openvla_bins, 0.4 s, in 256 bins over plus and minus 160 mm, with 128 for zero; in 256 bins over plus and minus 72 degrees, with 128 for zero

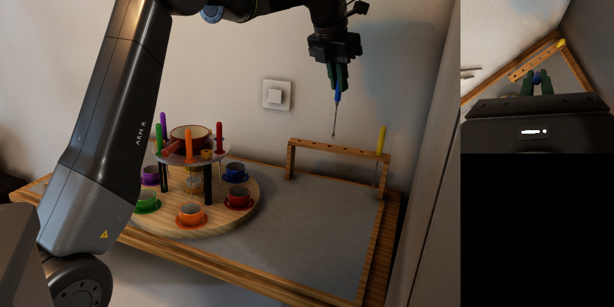R 252 -159 843, 30 77 56, 54 35 -76, 13. Base. Camera 511, -1 -91 -42

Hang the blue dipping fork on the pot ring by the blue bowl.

53 121 129 128 128 128 19 128 128 128
